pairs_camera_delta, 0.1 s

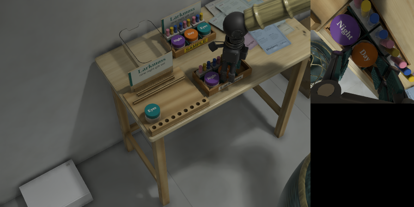R 275 -120 1617, 6 57 82, 40 -76 51, 59. Camera 1324, -6 -58 -81

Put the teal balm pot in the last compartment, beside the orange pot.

position x=-1 y=-6 z=-10
